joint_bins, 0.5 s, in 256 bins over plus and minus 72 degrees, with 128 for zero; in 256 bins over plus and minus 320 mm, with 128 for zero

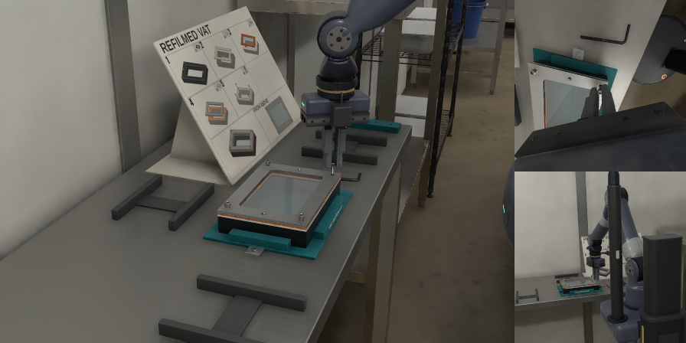R joints -15 36 94 0 49 75, 473 113 937, 1 0 -100, -86 -51 -1, 8. Torso joints 533. Base. Camera 220 1150 1382, 33 -85 -40, -94 -35 -1

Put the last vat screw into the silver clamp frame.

128 130 128 128 126 128 1 128 128 128 128
